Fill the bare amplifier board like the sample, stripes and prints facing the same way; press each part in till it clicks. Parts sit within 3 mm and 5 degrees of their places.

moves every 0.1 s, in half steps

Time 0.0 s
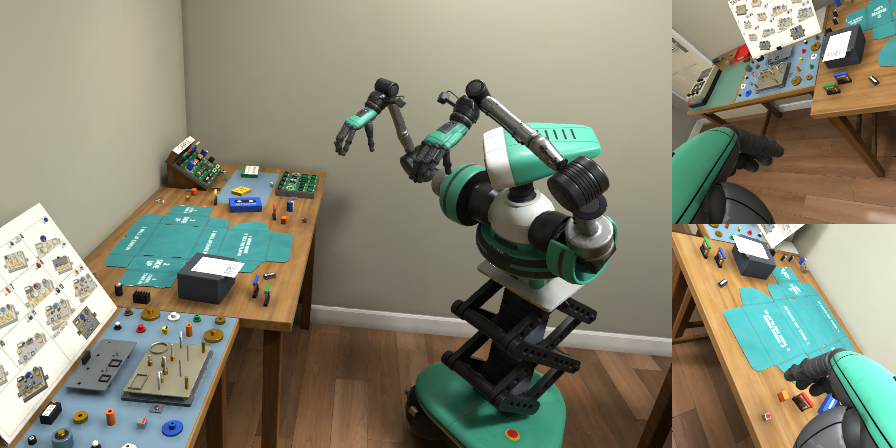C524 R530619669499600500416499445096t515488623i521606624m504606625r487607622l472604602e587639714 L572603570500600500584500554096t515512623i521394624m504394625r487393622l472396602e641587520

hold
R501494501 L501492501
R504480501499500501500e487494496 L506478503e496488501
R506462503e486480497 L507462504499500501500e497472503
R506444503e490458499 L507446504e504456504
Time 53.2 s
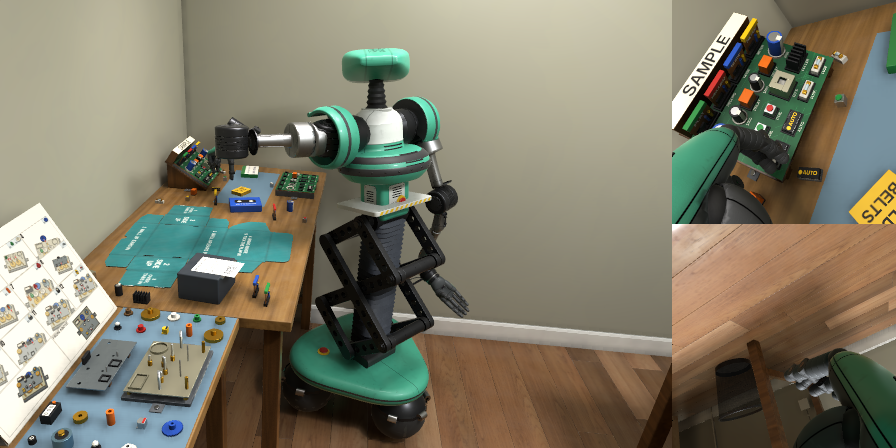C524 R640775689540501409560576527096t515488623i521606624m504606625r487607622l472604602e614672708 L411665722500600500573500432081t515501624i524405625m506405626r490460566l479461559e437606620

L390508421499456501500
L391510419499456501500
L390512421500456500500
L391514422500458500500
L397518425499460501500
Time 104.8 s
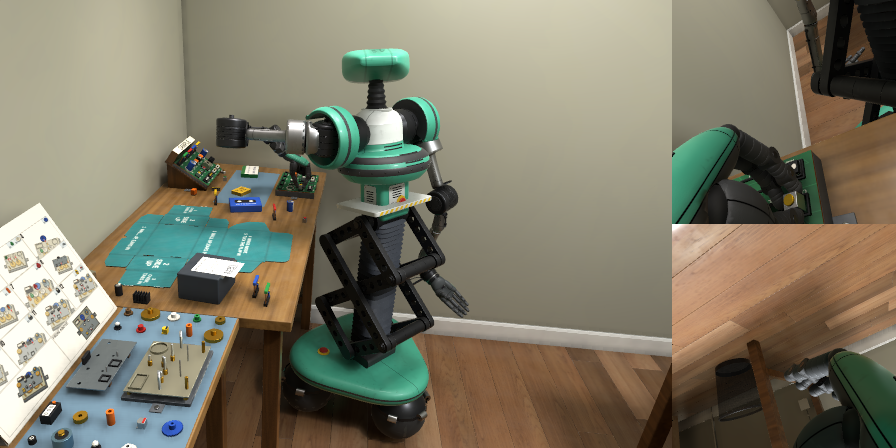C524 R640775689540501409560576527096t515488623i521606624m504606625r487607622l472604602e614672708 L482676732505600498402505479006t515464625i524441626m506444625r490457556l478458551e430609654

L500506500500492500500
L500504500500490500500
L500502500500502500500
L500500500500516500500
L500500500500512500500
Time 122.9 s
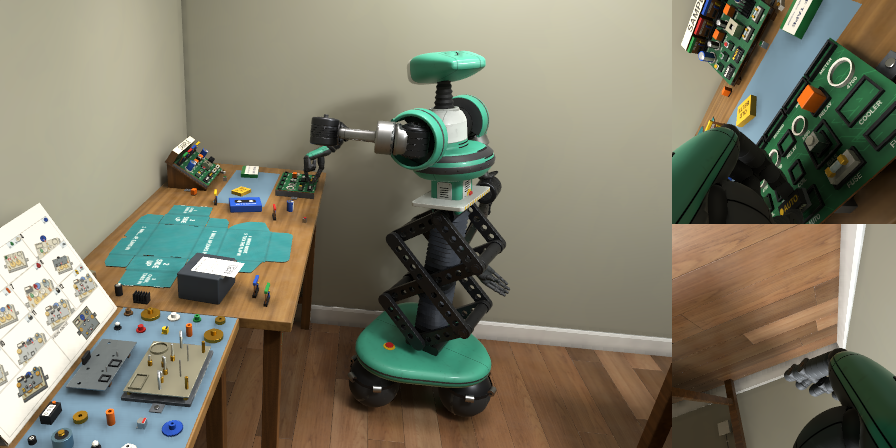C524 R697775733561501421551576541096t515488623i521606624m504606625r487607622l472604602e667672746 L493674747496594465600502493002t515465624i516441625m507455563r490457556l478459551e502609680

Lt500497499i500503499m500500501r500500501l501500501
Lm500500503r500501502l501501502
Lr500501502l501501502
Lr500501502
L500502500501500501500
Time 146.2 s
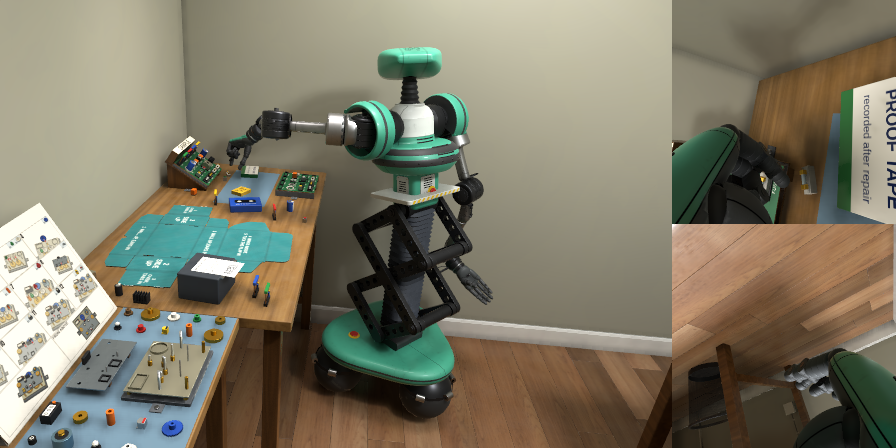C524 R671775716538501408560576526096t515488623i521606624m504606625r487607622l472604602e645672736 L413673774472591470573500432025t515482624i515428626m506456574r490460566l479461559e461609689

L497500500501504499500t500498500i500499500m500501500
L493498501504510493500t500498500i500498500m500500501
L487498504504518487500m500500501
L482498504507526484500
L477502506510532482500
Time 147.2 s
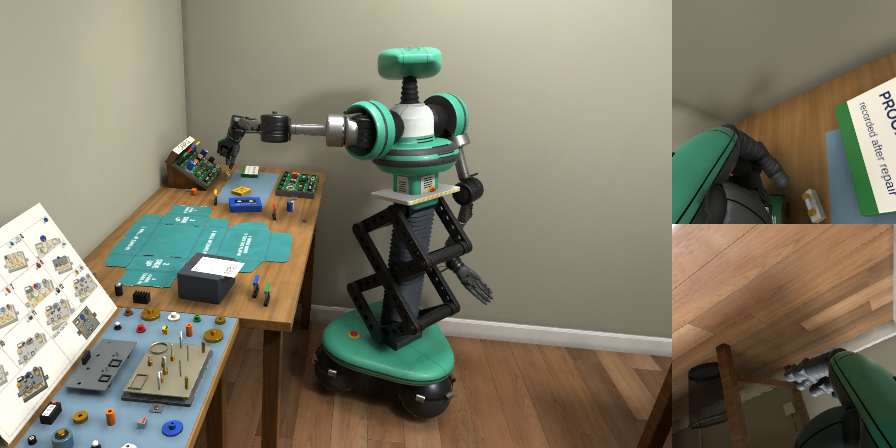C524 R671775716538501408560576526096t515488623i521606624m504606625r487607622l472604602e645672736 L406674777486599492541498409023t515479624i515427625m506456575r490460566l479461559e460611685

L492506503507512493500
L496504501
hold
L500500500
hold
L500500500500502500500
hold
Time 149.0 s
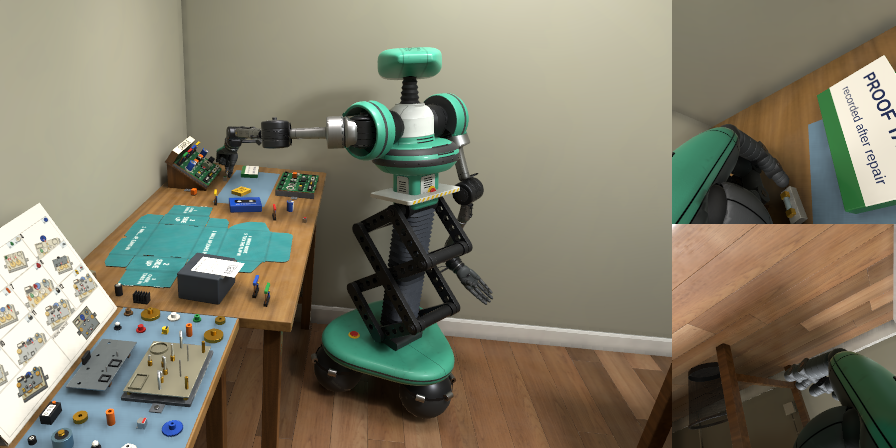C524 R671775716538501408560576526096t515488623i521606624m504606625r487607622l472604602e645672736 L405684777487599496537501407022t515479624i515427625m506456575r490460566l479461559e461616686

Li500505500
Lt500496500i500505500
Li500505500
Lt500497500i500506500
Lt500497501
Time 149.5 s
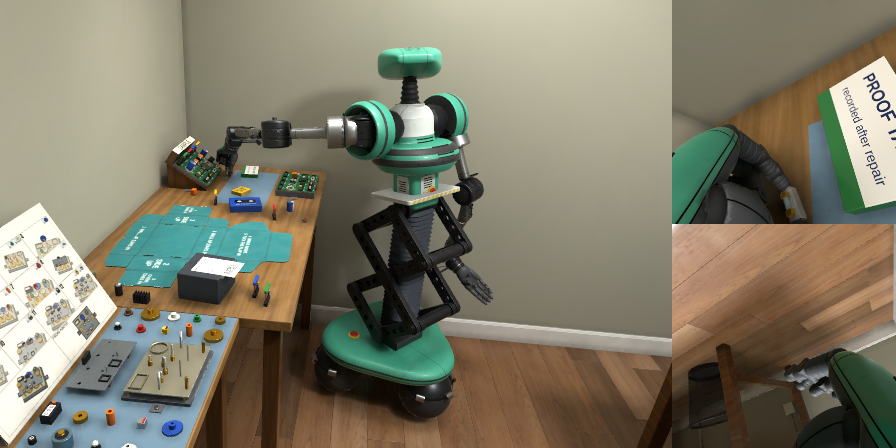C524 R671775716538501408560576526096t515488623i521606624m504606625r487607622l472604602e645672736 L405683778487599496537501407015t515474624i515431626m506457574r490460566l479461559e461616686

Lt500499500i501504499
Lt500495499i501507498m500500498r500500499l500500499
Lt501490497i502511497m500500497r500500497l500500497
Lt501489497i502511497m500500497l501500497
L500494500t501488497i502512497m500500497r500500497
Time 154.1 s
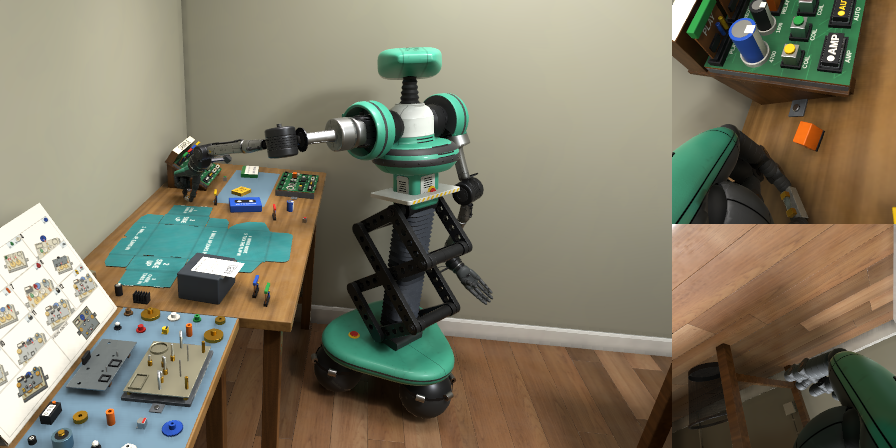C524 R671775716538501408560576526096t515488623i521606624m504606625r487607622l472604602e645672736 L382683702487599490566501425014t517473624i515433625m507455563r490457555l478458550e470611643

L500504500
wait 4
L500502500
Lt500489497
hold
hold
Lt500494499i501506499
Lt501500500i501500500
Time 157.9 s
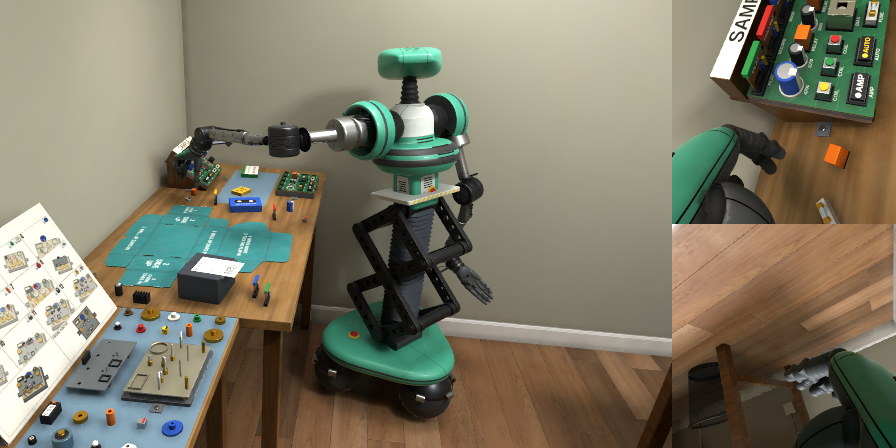C524 R671775716538501408560576526096t515488623i521606624m504606625r487607622l472604602e645672736 L383668703487599490566501425095t516509624i522397625m506403626r490460566l479461560e472608640

hold
Lm500494500
Lt500498500i500501500m500504500
Lt500493501i500506500m500511500
Lt500488501i501508499m500512500
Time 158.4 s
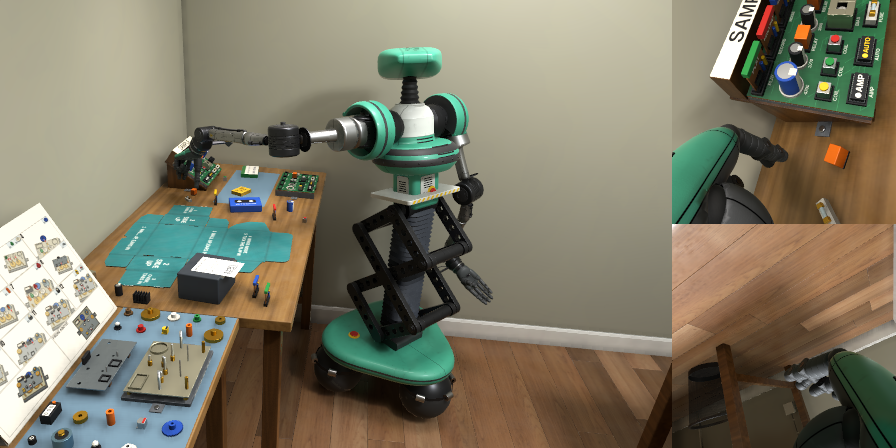C524 R671775716538501408560576526096t515488623i521606624m504606625r487607622l472604602e645672736 L383668703487599490566501425092t515508624i523402627m506400625r490460566l479461560e472608640

Lt500485501m500512500
Lt500487500i500508499m500512500
Lt500488500i500511500m500512500
Lt500488500i500513500m500512500
Lt500489500i500512500m500512500
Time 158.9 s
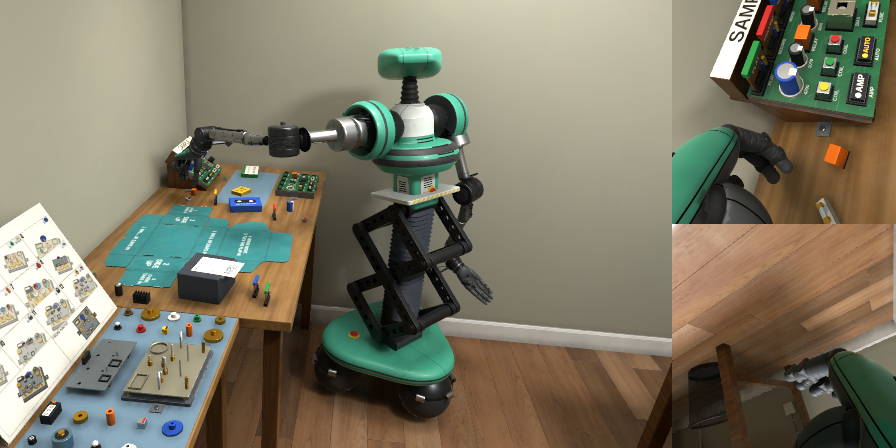C524 R671775716538501408560576526096t515488623i521606624m504606625r487607622l472604602e645672736 L383668703487599490566501425054t515488625i524418625m506419625r490460566l479461560e472608640

Lt500490500i500512500m500512500
Lt500491500i500505500m500505500
Lt500498500i500505500m500504500
Lt500497500i500503500
Li500502500
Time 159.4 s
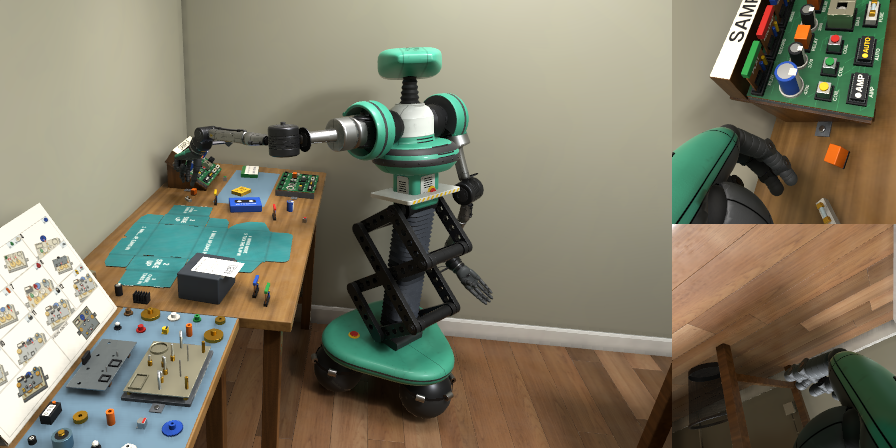C524 R671775716538501408560576526096t515488623i521606624m504606625r487607622l472604602e645672736 L383668703487599490566501425031t515477625i524431625m506431625r490460566l479461560e472608640

Lt500492498i500504499m500504499r500500498l500500498
L500500500500498500500t500499500i500501500m500501500r500500499l501500500
L500498500501486501500m500499500r500500501
L500500500503470500500t500502501r500500501l500500501
L499498499504452501500m500499500
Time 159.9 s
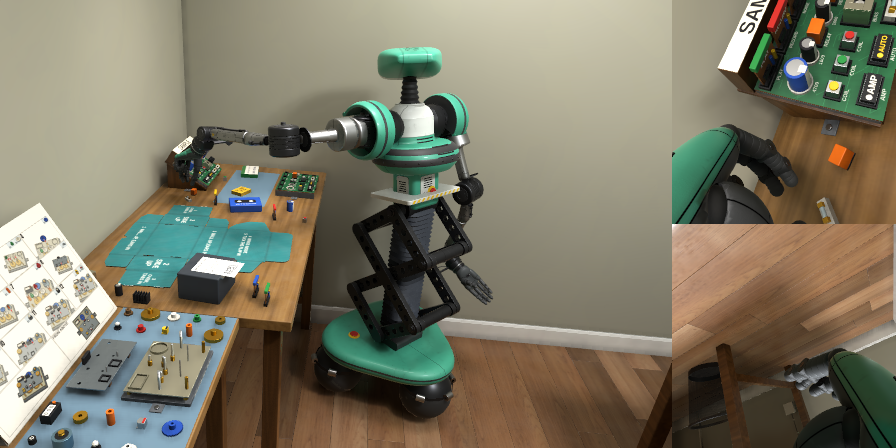C524 R671775716538501408560576526096t515488623i521606624m504606625r487607622l472604602e645672736 L383668702489599489576502435028t515475625i524432625m506431625r490460566l479461559e473608640

L497500500506440503500
L497500500507434504500
L497500500507432504500
L496500499508432503500
L496502499508432503500
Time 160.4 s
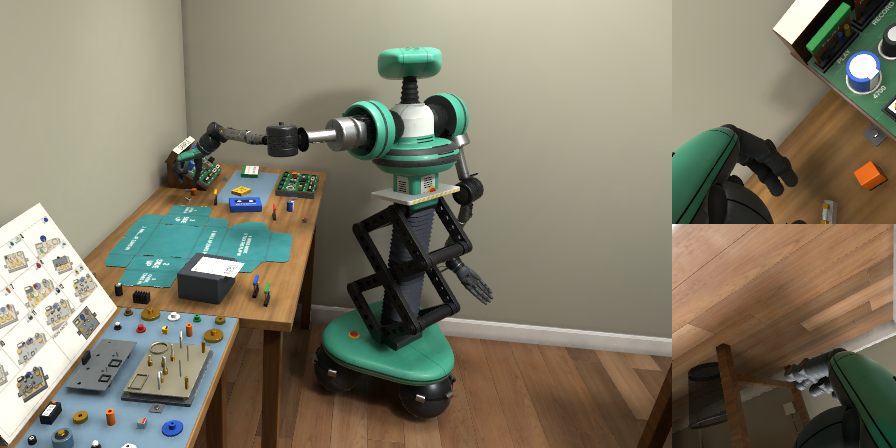C524 R671775716538501408560576526096t515488623i521606624m504606625r487607622l472604602e645672736 L382668702492599490599506486028t515475625i524432625m506431625r490460566l478461560e471609642

L497506500508432500500
L497506500508432500500
L497508497510432499500e477502545
L497512497510434499500e477500551
L497514497510438499500
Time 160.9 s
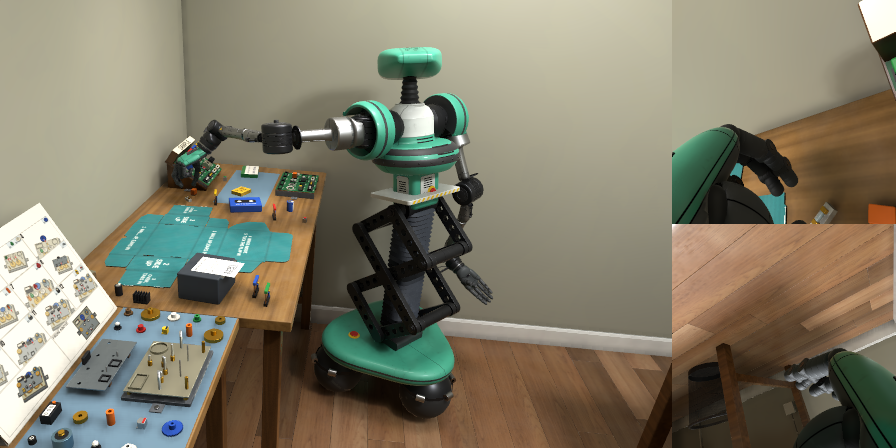C524 R671775716538501408560575526096t515488623i521606624m504606625r487607622l472604602e645672736 L382670702498600496590504543028t515475625i524432625m506431625r490460566l478461560e466610652

L499518499508442497500
L499520499507454499500
L499518499504468499500
L499514499503482500500
L500508500
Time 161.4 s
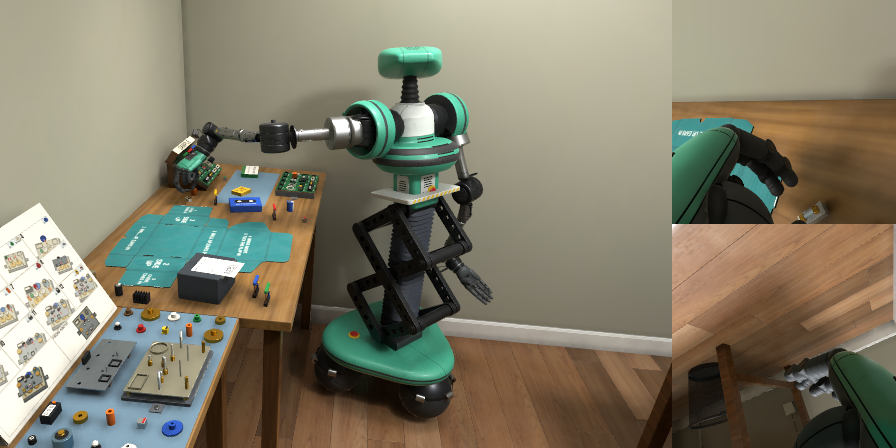C524 R671775716538501408560576526096t515488623i521606624m504606625r487607622l472604602e645672737 L381675702500600500573500568028t515475625i524432625m506431625r490460566l478461560e463612661

L500504500
hold
hold
hold
L503518500
L504536501
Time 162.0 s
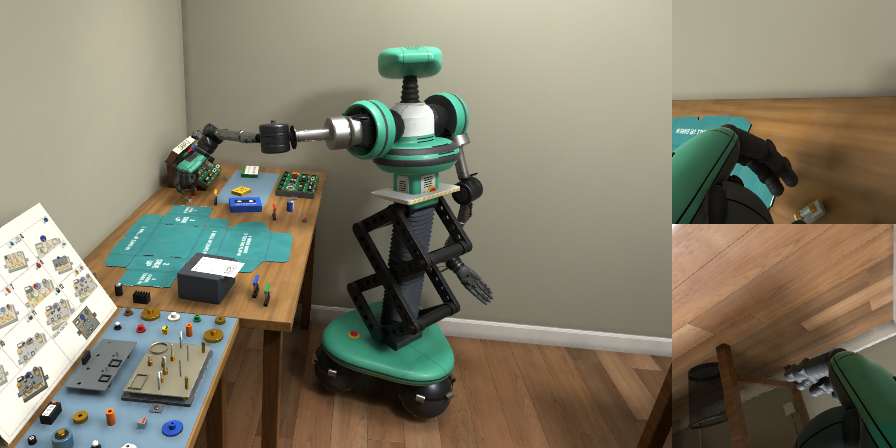C524 R671775716538501408560576526096t515488623i521606624m504606625r487607622l472604602e645672737 L382677702500600500573500568028t515475625i524432625m506431625r490460566l478461560e463612661

L504542501499500499500
L500532503
L501520501
L500510500
L500504500
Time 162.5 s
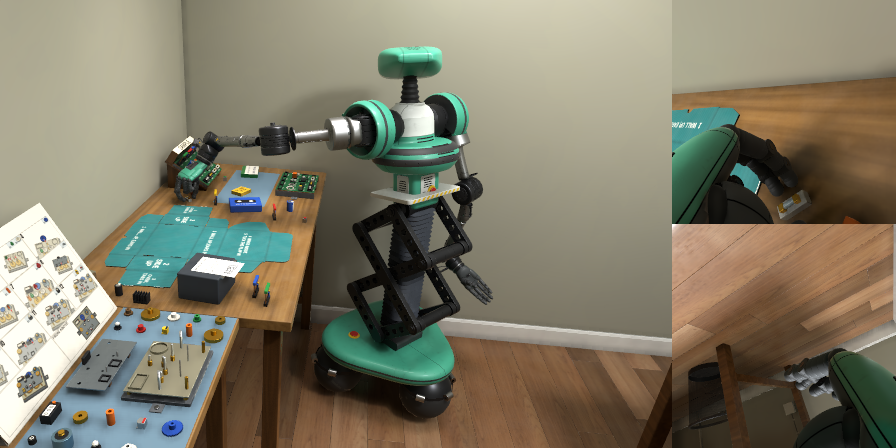C524 R671775716538501408560576526096t515488623i521606624m504606625r487607622l472604602e645672737 L382684702500600500573500568028t515475625i524432625m506431625r490460566l478461560e463615663

L500502500
hold
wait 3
Lt500494500i500505500m500505500
hold
Lt500494500i500505500m500505500
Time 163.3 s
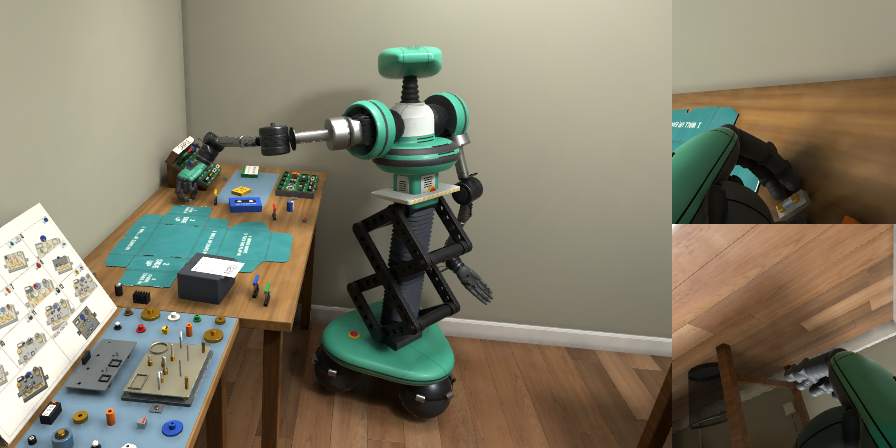C524 R671775716538501408560576526096t515488623i521606624m504606625r487607622l472604602e645672737 L382684702500600500573500568019t515470625i524436625m506436625r490460566l478461560e463615663

Lt500495500i500505500m500505500
Lt500495500i500505500m500505500
Lt500495500i500505500m500505500
Lt500494500i500506500m500505500
Lt500497499i500501500m500501500
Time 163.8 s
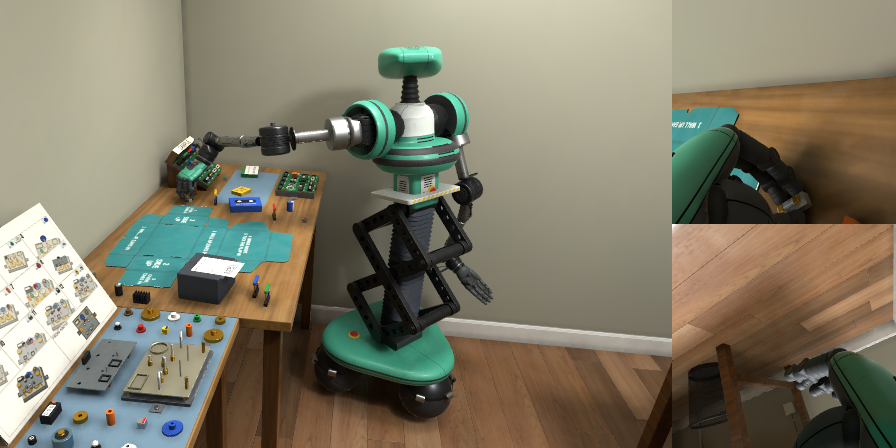C524 R671775716538501408560576526096t515488623i521606624m504606625r487607622l472604602e645672737 L382684702500600500573500568009t515466625i524442626m506441626r490460566l478461560e463615663

Lt500493497i499502498m500502498r500500499l501500499
Lt501488496i499504498m500504498r500500497l501500497
Lt501487496i499506498m500505498
Lr500500497l501500497
L500494500t501489496m499506497r500500497
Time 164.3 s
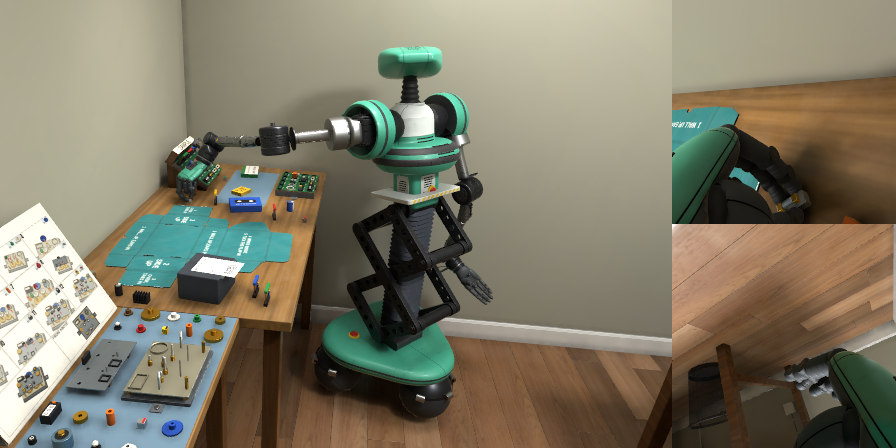C524 R671775716538501408560576526096t515488623i521606624m504606625r487607622l472604602e645672737 L382684702500600500573500568008t515464624i524441626m507441625r490460562l479461556e463615663

L500488500r500500497l500500498
L500476500r500500497l500500498
L500464500
L500454500m500505498r500499497l500499498
L500452500
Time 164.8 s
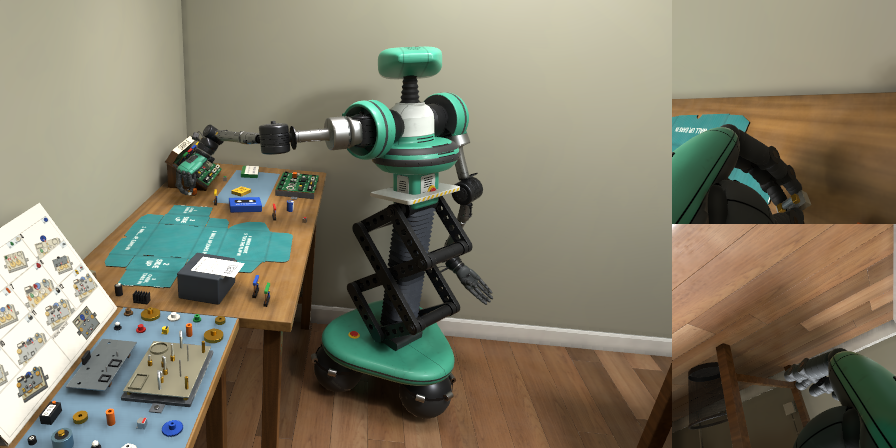C524 R671775716538501408560576526096t515488623i521606624m504606625r487607622l472604602e645672737 L382676702500600500573500568008t515464624i524442626m506441625r490460558l479460553e463613662

L501464499
L500480500r499499499l500499499
hold
hold
Li498506498r500499499l500499499
L504498501
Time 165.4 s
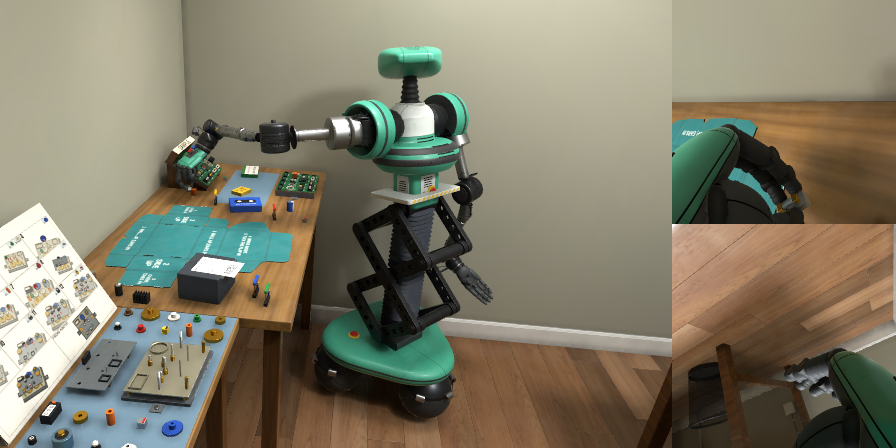C524 R671775716538501408560576526096t515488623i521606624m504606625r487607622l472604602e645672737 L382672702500600500573500568008t515464624i524442626m506441625r490458557l478459552e463612661

L520482511500504500500
L540464525500508500500
L571458545501514501500e508480466
L599462562501520501500
L616472574500524500500
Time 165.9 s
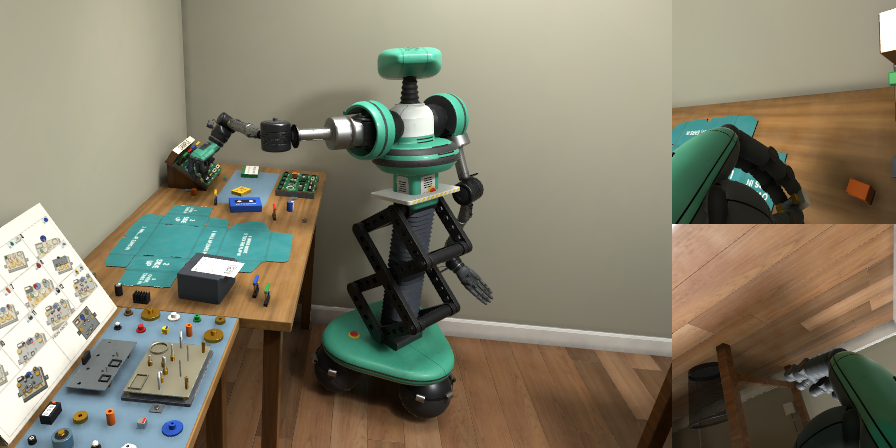C524 R671775716539501408560575526096t515488623i521606624m504606625r487607622l472604602e645672736 L395666710499600500579501561008t515464624i523441626m506441625r490458556l478458551e465609655

L617476578500524500500
L619486576499524499500
L619490576500526497500
L619492576500526497500
L619496576500526500500e489498534
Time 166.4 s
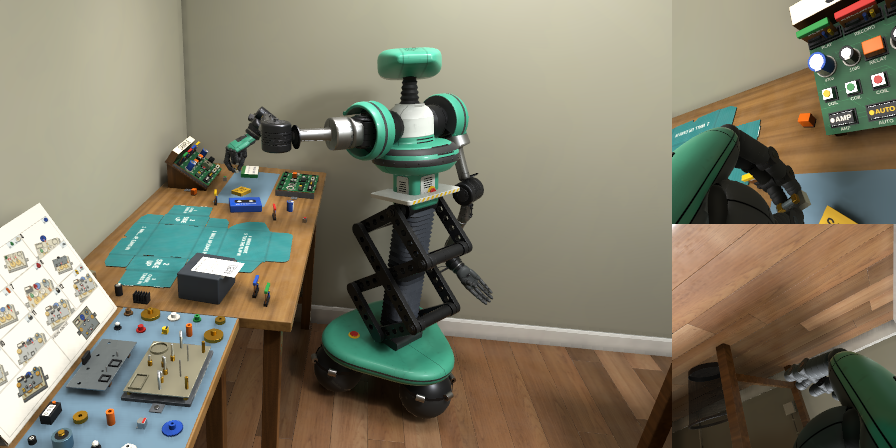C524 R671775716538501408560575526096t515488623i521606624m504606625r487607622l472604602e645672736 L421662727498600500589501545008t515464624i523441626m506441625r490458556l478458551e465609655

L620500578500524500500e486498545
L620502578500524500500e484502558
L620506578499524499500e483506568
L619508576500526500500e486506579
L619510576500526500500
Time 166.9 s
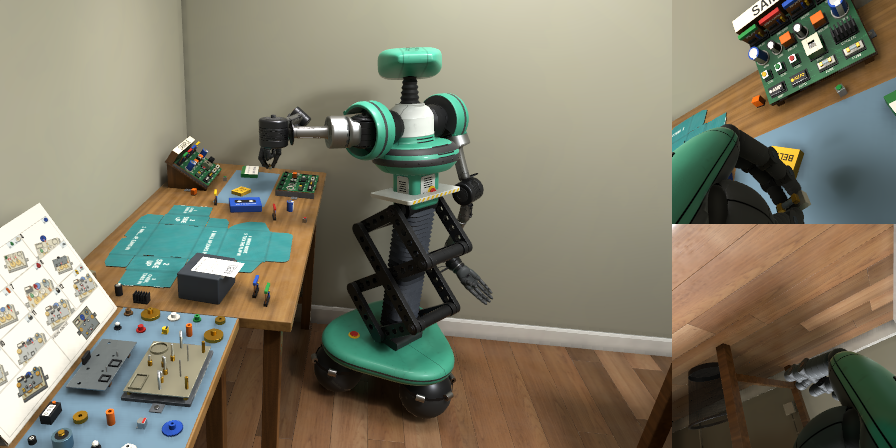C524 R671775716538501408560576526096t515488623i521606624m504606625r487607622l472604602e645672736 L454662747497600500597503523008t515464624i523441626m506441625r490458556l478458551e461610670

L617512575500524500500
L619518576499524499500e499492606
L616522576501524499500e508462616
L607528571500522500500e518446617
L596534559500520500500t500490497r500499499e527464606
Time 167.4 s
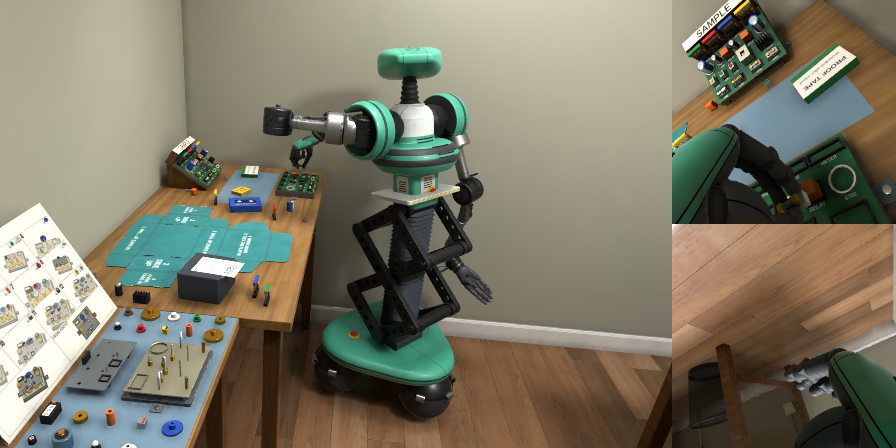C524 R671775716538501408560576526096t515488623i521606624m504606625r487607622l472604602e645672736 L483667766497600500600503503008t515464624i523441626m506441625r490458556l478458551e462606697

L572536544500516500500e525490579
L545534528501510499500
L520524514
L507514504
L501506501500502500500
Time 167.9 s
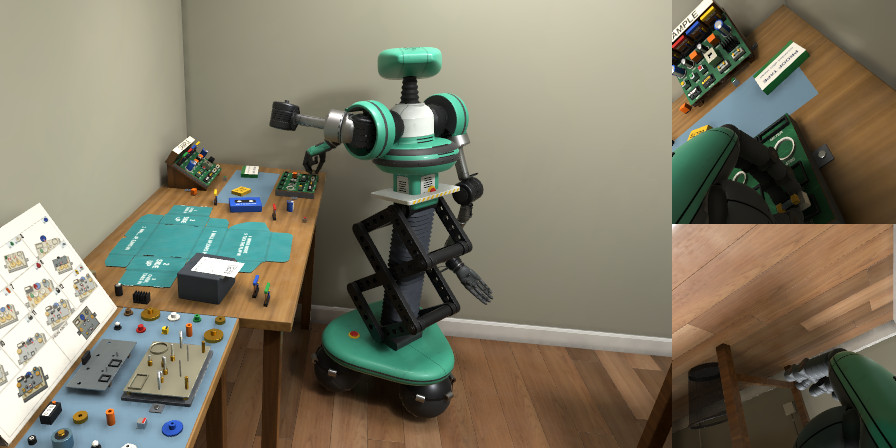C524 R671775716538501408560576526096t515488623i521606624m504606625r487607622l472604602e645672736 L494674772497600501600503495008t515464624i523442625m506441625r490457556l478458551e466606709

hold
L500498500
hold
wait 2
L501504499
L503508497501498501500
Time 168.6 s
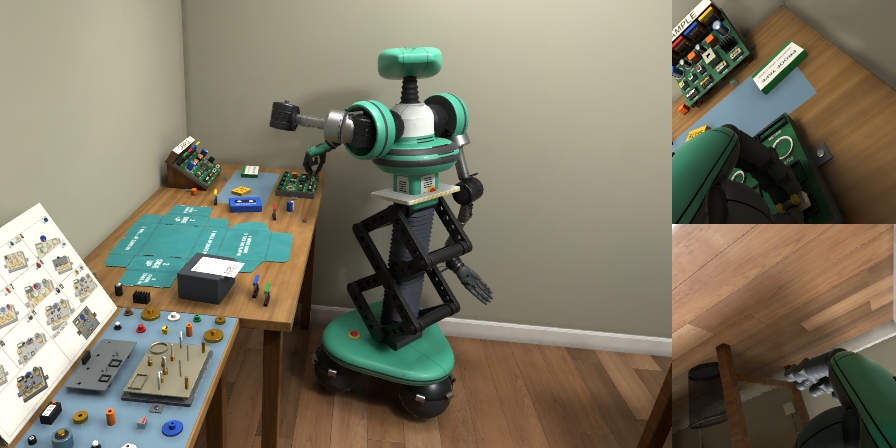C524 R671775716538501408560576526096t515488623i521606624m504606625r487607622l472604602e645672736 L494675772496600501600504494008t515464624i523442625m506441625r490457556l478458551e466606709

L503508497
L501504499
L500504500
L500506500
L500506500501498499500
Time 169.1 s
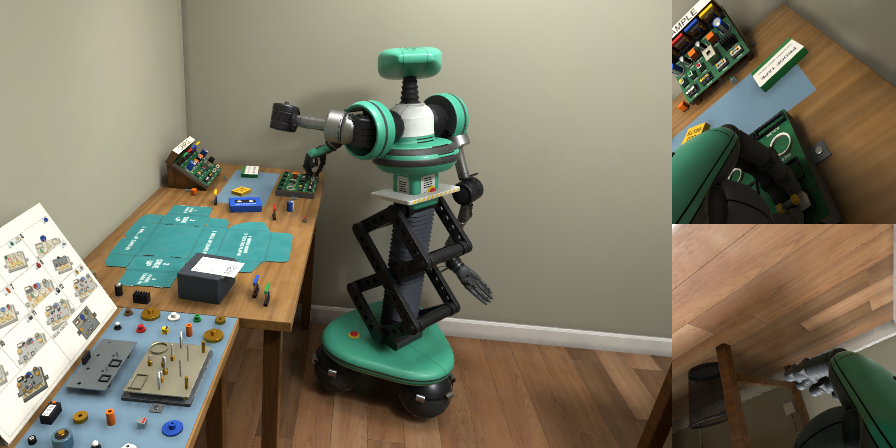C524 R671775716538501408560576526096t515488623i521606624m504606625r487607622l472604602e645672736 L494676772496600501600504495008t515464624i523442625m506441625r490457556l478458551e466607709

L500504500501496499500
L500502500500500500500
L501502499500508500500
L501502499500506500500
L500502500500500500500
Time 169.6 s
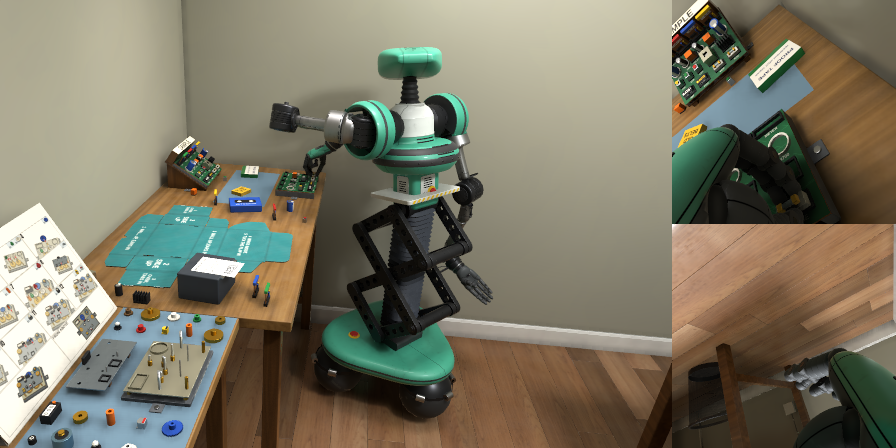C524 R671775716538501408560576526096t515488623i521606624m504606625r487607622l472604602e645672736 L494677772496600502600504494008t515464624i523442625m506442625r490457556l478458551e466607709

L500502500
hold
hold
L500498500
L500494500
L500492500
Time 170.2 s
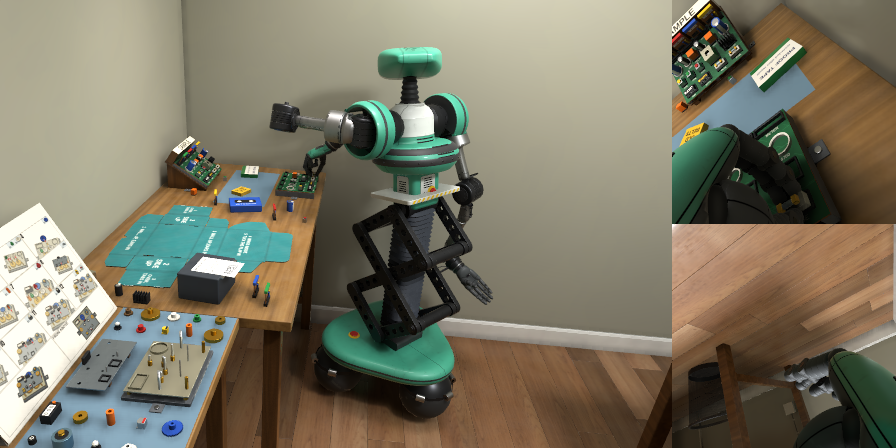C524 R671775716538501408560576526096t515488623i521606624m504606625r487607622l472604602e645672736 L494676772496600501600504495008t515464624i523442625m506441625r490457556l478458551e466607709

L500490500
hold
hold
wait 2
L500500500500498500500
L500502500
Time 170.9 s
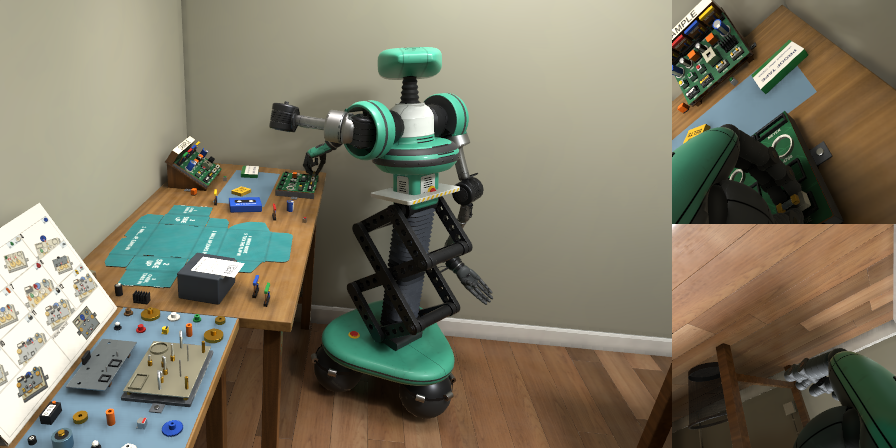C524 R671775716538501408560576526096t515488623i521606624m504606625r487607622l472604602e645672736 L494675772496600502600504495008t515464624i523442625m506441625r490457556l478458551e466607709

L501504499
L501506499
L500506500
L500506500500496500500
L500504500
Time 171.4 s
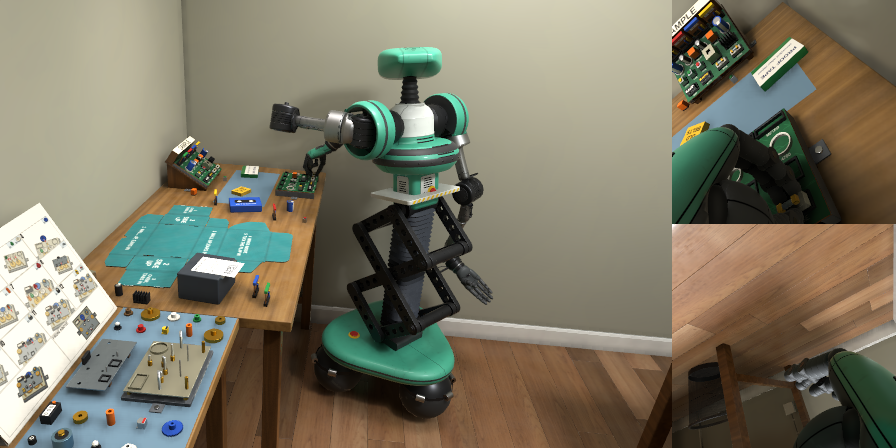C524 R671775716538501408560576526096t515488623i521606624m504606625r487607622l472604602e645672736 L494677772496600501600504496008t515464624i523442625m506441625r490457556l478458551e466608709

L500502500500502500500
L500502500500508500500
hold
L500500500500500500500
hold
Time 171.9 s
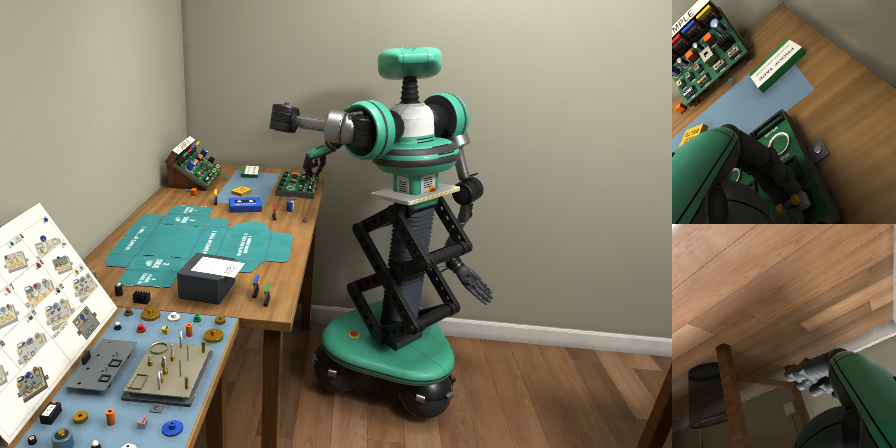C524 R671775716538501408560576526096t515488623i521606624m504606625r487607622l472604602e645672736 L494677772496600501600504494008t515464624i523442625m506442625r490457556l478458551e466608709

hold
L500498500
L500494500
L500490500e500490500
L500490500e501490501
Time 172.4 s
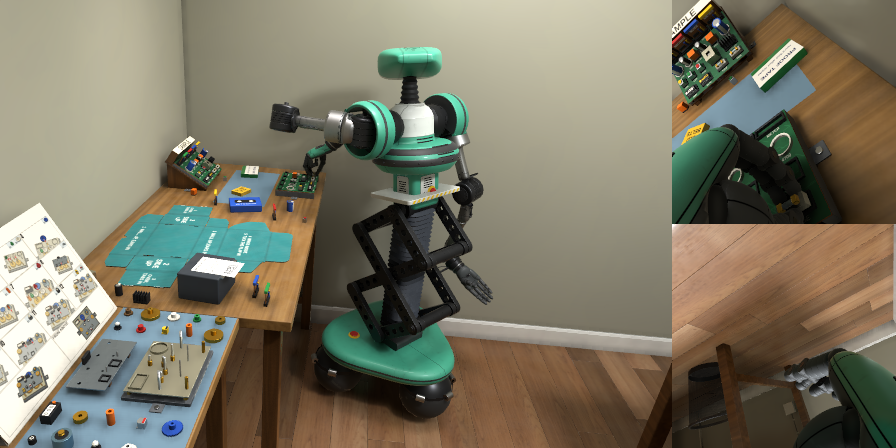C524 R671775716538501408560576526096t515488623i521606624m504606625r487607622l472604602e645672736 L494676772496600501600504495008t515464624i523442625m506441625r490457556l478458551e466607709

Le501494501
hold
hold
L500500500501498499500
hold
hold
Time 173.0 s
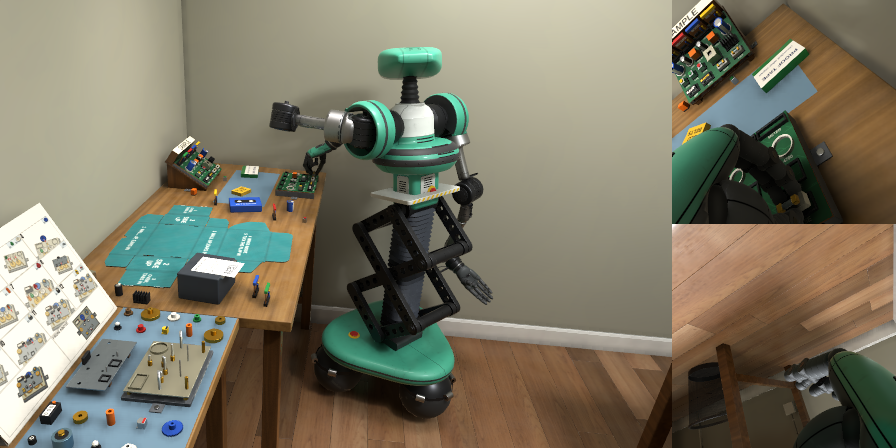C524 R671775716538501408560576526096t515488623i521606624m504606625r487607622l472604602e645672736 L494675772496600502600504496008t515464624i523442625m506441625r490457556l478458551e466606709

L500502500
L500506500t502490497i500506498
L500508500
L501506499500496500500
L501504499501494501500
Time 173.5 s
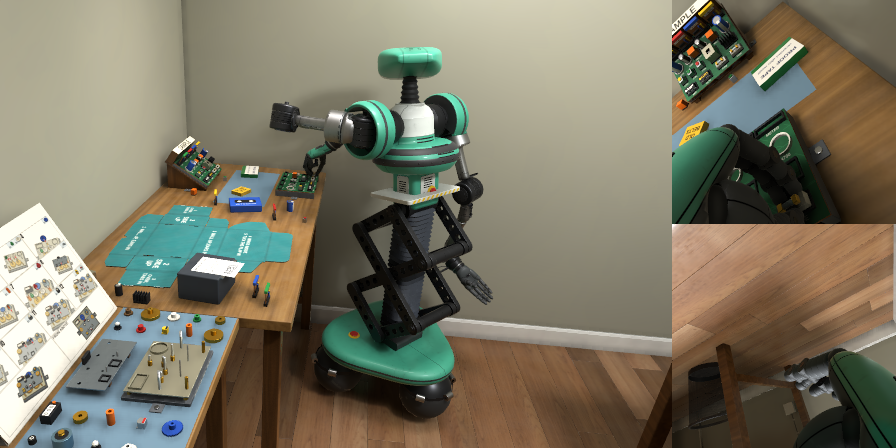C524 R671775716538501408560576526096t515488623i521606624m504606625r487607622l472604602e645672736 L494677772496600502600504496008t515464624i524442625m506441625r490457556l478458551e466607709

L501502501501502501500
L501500501500510500500
hold
L500500500501498499500
hold
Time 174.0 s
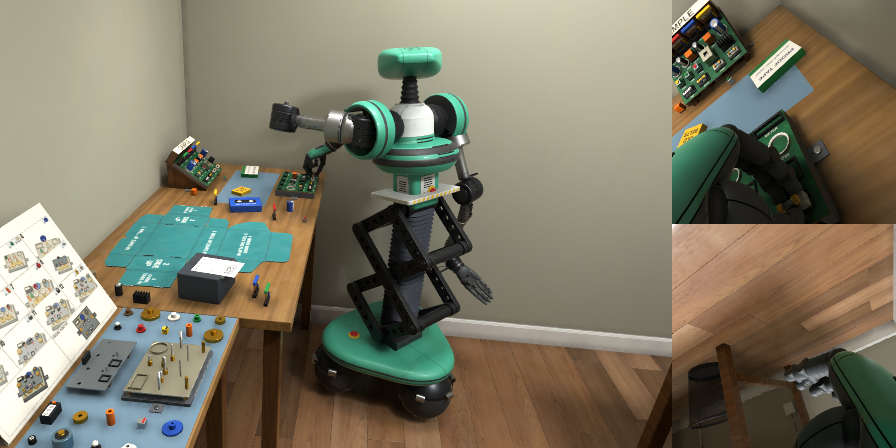C524 R671775716538501408560575526096t515488623i521606624m504606625r487607622l472604602e645672736 L494677772496600502600504494008t515464624i524442625m506442625r490457556l478458551e466607709

hold
hold
L501496501
L501494501
L501490501
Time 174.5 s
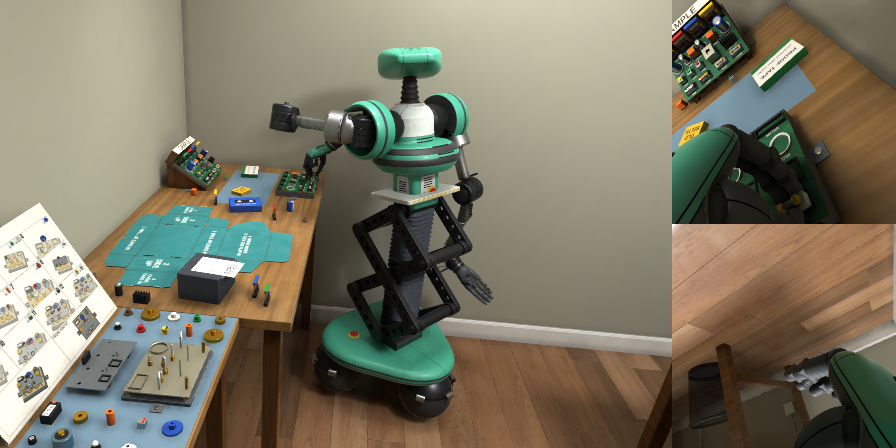C524 R671775716538501408560576526096t515488623i521606624m504606625r487607622l472604602e645672736 L494676772497600503600504496008t515464624i524442625m506441625r490457556l478458551e466607709

L500492500
L499494499
hold
hold
hold
L500500500497500500500
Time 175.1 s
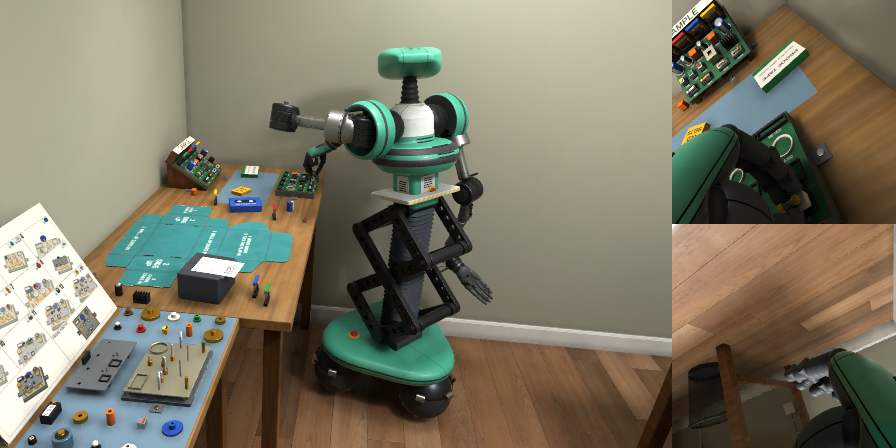C524 R671775716538501408560576526096t515488623i521606624m504606625r487607622l472604602e645672736 L494675772496600503600504496008t515464624i524442625m506441625r490457556l478458551e466607708

L501500501494498500500
L501502501
hold
L499506499
L500506500
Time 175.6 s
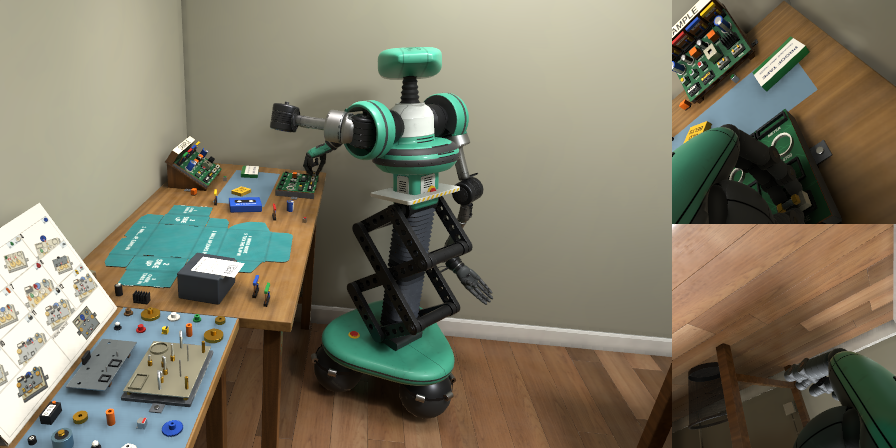C524 R671775716538501408560576526096t515488623i521606624m504606625r487607622l472604602e645672736 L494676772496600500600504496008t515464624i524442625m506441625r490457556l478458551e466607710

L500506500500496500500
L500504500500494500500
L500502500500502500500
L501500499500510500500
L501500499500506500500
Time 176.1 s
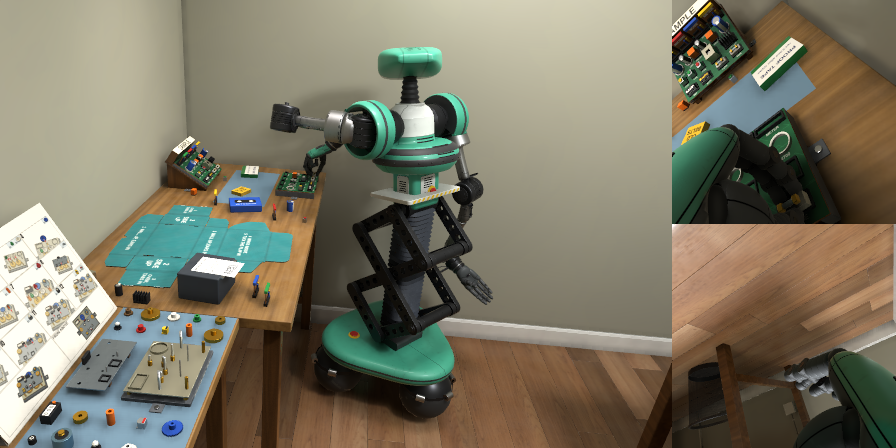C524 R671775716538501408560576526096t515488623i521606624m504606625r487607622l472604602e645672736 L494676772496600500600504495008t516464624i524442625m506442625r490457556l478458551e466608709

L500500500500498500500
hold
hold
hold
Lt501495499i499503499m500503499
Lt500499500i500501500m500501500
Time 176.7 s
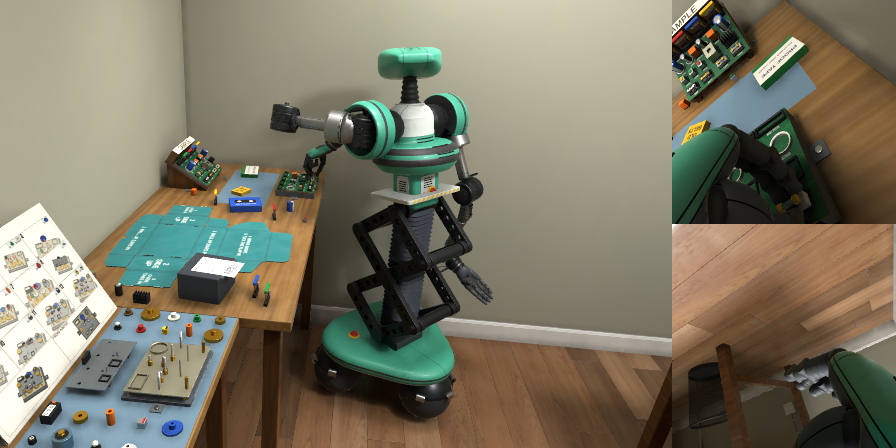C524 R671775716538501408560576526096t515488623i521606624m504606625r487607622l472604602e645672736 L494676772496600500600504496008t515465624i524442625m506441625r490457556l478458551e466608710

Lt500501500i500499500m500499500
Lt500501500i500498500m500498500
Lt500502500i500498500m500498500
Lt500503500i500497500m500497500
hold
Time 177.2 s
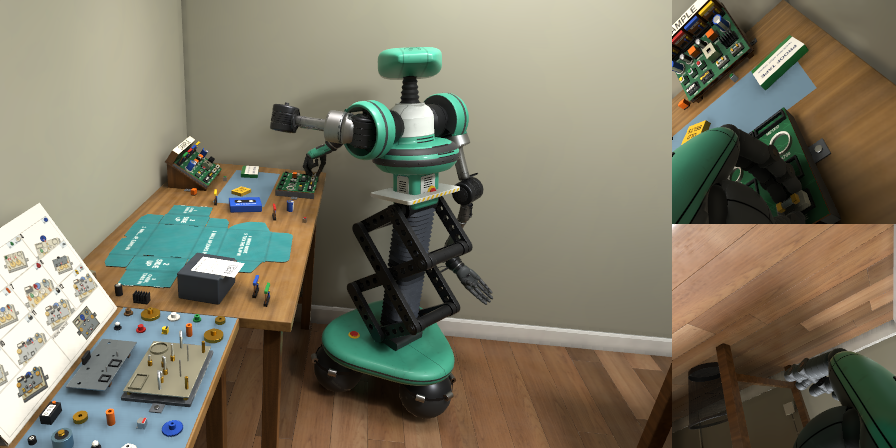C524 R671775716538501408560576526096t515488623i521606624m504606625r487607622l472604602e645672736 L494677772496600500600504496013t515467625i524439626m506439625r490457556l478458551e466608710

L500500500i500498500r500500503l500500502
Lr500501504l500501503
Lr500502507l501502506
L500494500t500501500i499500500r500501504l501501503e499492499
L500484500r500499503l500500502e499486499
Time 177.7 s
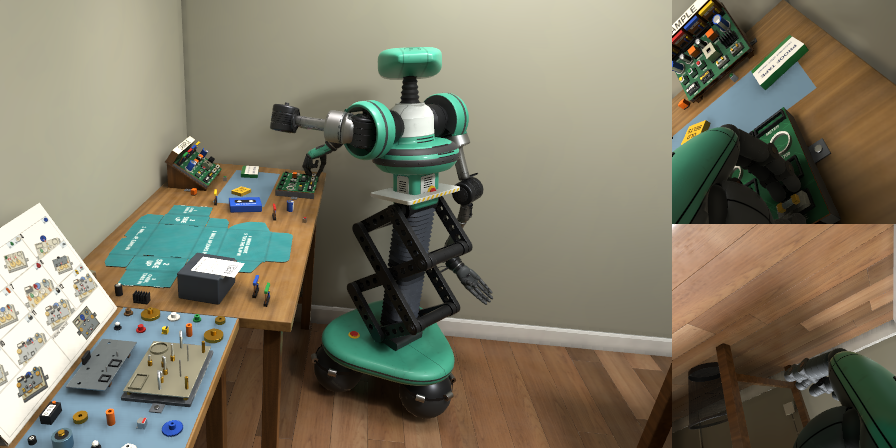C524 R671775716538501408560576526096t515488623i521606624m504606625r487607622l472604602e645672736 L494676772496600500600504496017t515469625i524437626m506437625r490459562l478460556e466607710

L500476500r500500502l500500502e499480499
L500476500e499478499
L500482500r500500502e500480500
Lr500500502l500500501
Lr500501501
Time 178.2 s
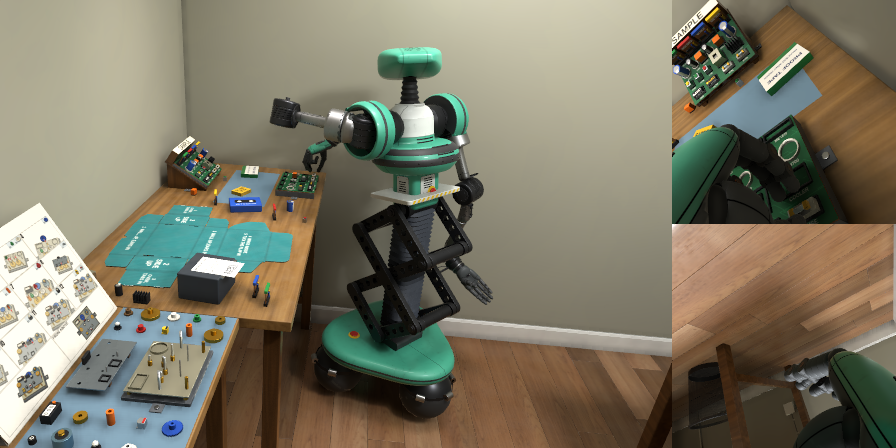C524 R671775716538501408560576526096t515488623i521606624m504606625r487607622l472604602e645672736 L494672772496600500600504496018t515470625i523437626m506437625r490458564l478460558e466603710

Lr500501501
Ll501501501
Lt500496500i500504500m500503500
Lt500494500i500506500m500505500
Lt500494500i500506500m500505500
Lt500494500i500506500m500505500
